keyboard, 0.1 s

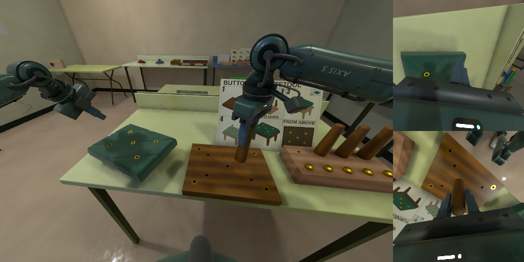R 141 230 295, 1 100 0, -74 1 -67, 30. L -378 249 461, 25 84 48, 38 -54 75, 0. Base. Camera 1204, 0 57 82, 100 0 0

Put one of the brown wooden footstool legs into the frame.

R> a25 f3 s7 q3 x30
